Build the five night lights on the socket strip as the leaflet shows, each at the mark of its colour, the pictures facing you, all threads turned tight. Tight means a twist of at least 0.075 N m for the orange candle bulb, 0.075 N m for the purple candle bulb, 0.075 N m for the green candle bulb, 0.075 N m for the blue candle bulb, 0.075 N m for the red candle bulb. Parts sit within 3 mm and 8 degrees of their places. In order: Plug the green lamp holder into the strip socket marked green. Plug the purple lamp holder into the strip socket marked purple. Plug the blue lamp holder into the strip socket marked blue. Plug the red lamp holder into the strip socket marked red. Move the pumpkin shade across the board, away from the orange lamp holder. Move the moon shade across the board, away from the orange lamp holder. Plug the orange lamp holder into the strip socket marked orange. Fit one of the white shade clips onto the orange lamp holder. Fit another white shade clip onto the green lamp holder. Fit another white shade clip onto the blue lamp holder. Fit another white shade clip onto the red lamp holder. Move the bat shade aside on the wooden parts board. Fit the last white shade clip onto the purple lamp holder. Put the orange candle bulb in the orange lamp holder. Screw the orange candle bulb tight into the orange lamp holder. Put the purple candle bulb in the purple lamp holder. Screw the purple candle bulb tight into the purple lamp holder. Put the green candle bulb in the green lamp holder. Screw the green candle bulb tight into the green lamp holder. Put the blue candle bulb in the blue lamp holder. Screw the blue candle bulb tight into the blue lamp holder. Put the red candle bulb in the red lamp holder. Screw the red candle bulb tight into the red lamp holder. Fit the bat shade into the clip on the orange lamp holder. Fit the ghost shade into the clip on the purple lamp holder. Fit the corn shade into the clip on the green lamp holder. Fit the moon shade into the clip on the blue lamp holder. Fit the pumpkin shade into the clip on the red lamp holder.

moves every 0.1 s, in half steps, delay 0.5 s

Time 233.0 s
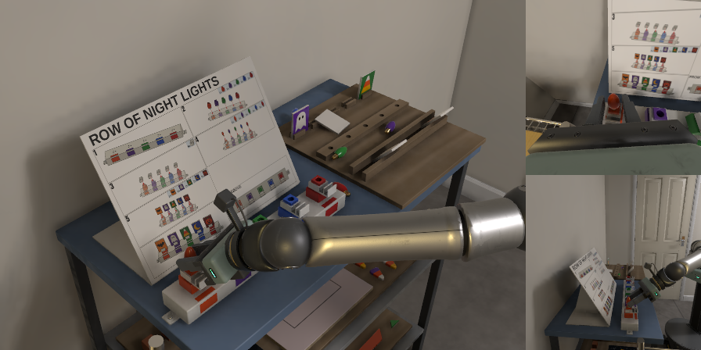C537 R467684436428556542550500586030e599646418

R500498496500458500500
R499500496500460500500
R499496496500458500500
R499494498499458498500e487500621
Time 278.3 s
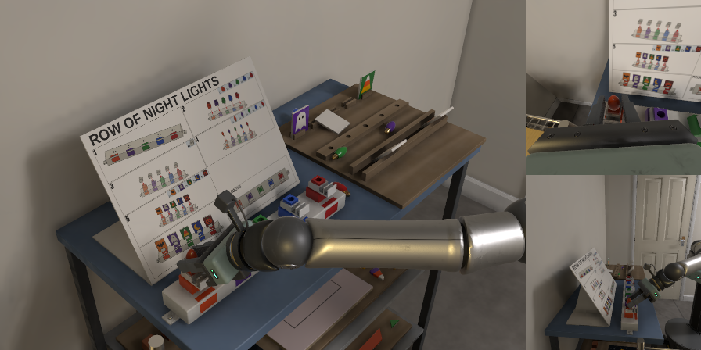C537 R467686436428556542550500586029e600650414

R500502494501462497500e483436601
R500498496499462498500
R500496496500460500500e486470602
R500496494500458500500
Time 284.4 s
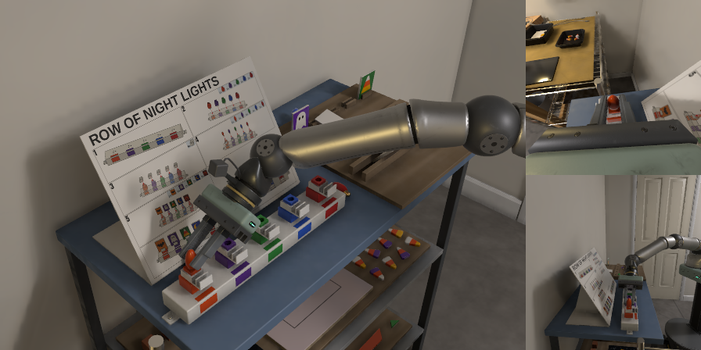C537 R468686434439556444432499574020e592634460

R501506504499560498500
R501506504499550498500
R501508504499542498500
R501508504500540500500
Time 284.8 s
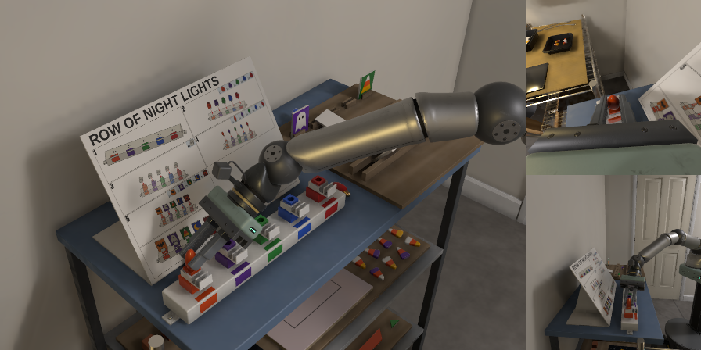C537 R467686434429555456447500585021e594624456

R501508504502538499500e519570379
R500506504501538497500e517590399
R500504504501540497500
R501504502502544499500
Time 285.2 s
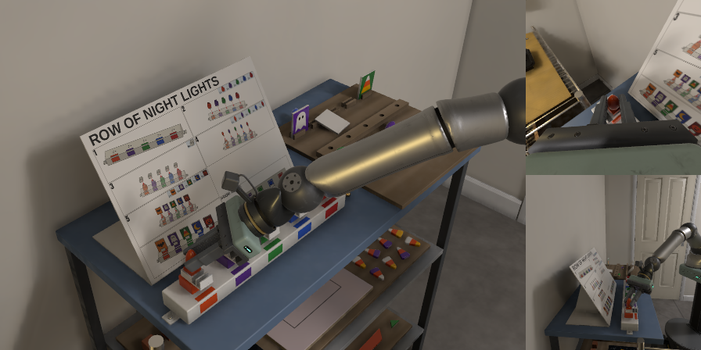C537 R467686435418556486483500598020e598617441

R501502502501548502500
R500502500501544502500
R502504499502532499509
R502504499502518499500
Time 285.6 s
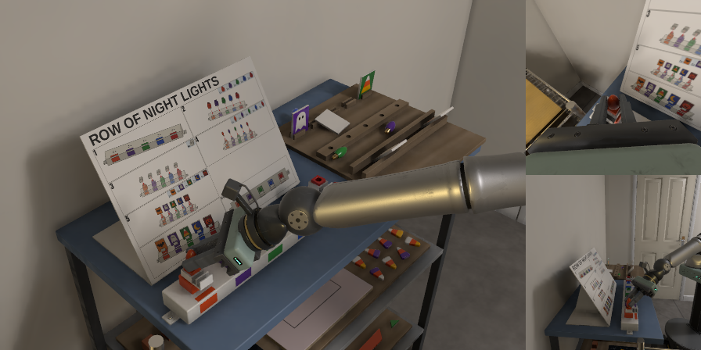C537 R467686435418556513515500599021e602630417

hold
hold
hold
R497498499498486501500
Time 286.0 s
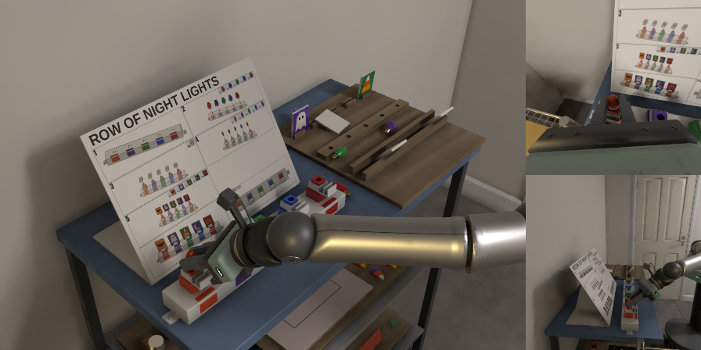C537 R467686436427556539547500588020e601650414

R497498497498470501500
R499498496500462500500
R500502500500462500500
R500502500500462500500
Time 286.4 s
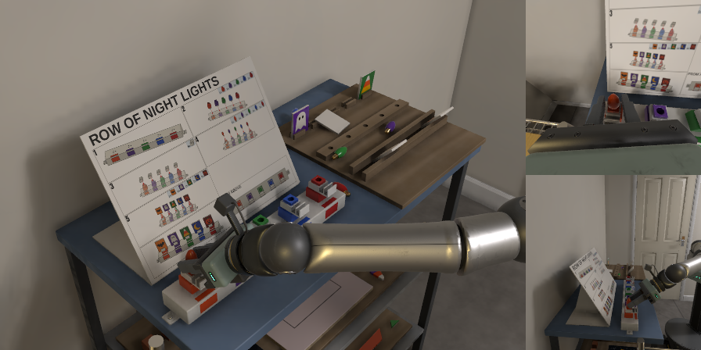C537 R468686436431556545554499584029e599652418

R501502497500460500500e494410545
R501502497500462500500
R501500497502462499500
R500498494502462499500e483438610
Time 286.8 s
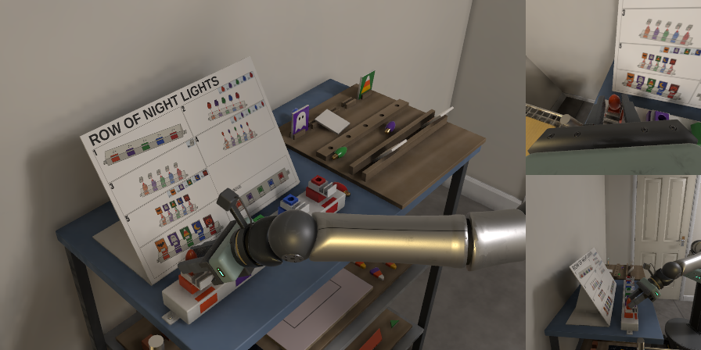C537 R467686436423556531538500593029e602645411

R500496496500462500500
R500498494499462498500
R499498496499458498500
R500502494500440500500
